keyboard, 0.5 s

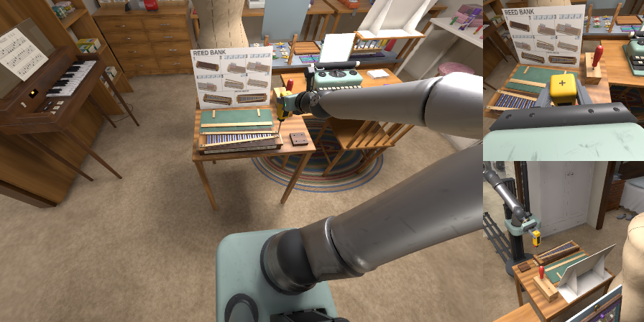R 172 426 593, -27 50 82, 95 0 31, 42. Camera 1447, 0 82 57, 100 0 0

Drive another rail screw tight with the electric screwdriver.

> f8 w2 x17
